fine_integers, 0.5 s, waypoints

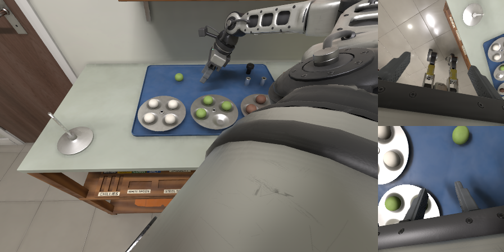R 393 -534 90, 37 21 -91, 49 -87 -1, 52. L 461 108 434, 0 0 -100, 0 -100 0, 110. Base. Head -51 52. Camera 87 -58 480, 39 -48 -79, -78 -63 0
39345,-53362,9040,-28630,-7453,-6324,5179,46104,10763,43370,-31416,1,-18,11000,0,0,0,-8903,9079

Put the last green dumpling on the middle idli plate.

51183,-53295,7363,-30890,2232,-6847,5179,46103,10772,43366,-31413,-2,13,11000,1,4,1,-8925,9064
